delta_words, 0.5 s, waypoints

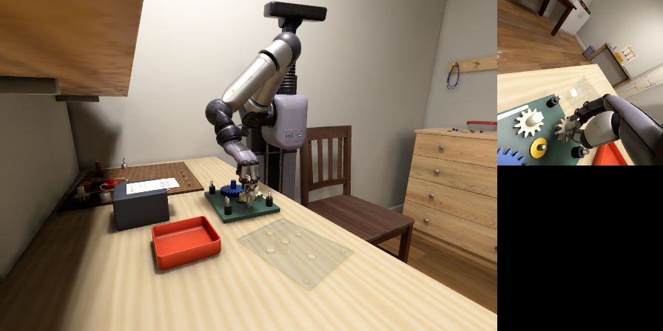R -4 192 537, 0 100 0, 64 0 -77, 9, tips 13 28 104, 21 49 105, 5 49 105, -8 37 47. Base. Camera 1043, 0 25 97, 100 0 0

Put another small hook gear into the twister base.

R right 2 down 10 near 2 close 9t500510497i499495499m500494498r500500500
